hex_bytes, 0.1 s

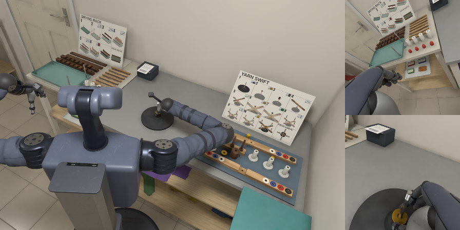R -22 955 1011, -39 91 14, 35 1 93, 14, tips 16 27 124, 15 67 125, 6 45 63, -10 43 56, -22 42 51. L -581 767 831, 0 100 0, -1 0 -100, 96, tips 15 12 123, 21 -106 124, 4 -106 125, -13 -107 122, -28 -104 102. Base. Camera 1009, 5 69 72, 100 -7 0

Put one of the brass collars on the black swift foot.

7E87F582C800800800FF07F37CD80D7F382680D800800800800800800800800800800800800800800800000800800800800800800800800800800800800800800800800800800
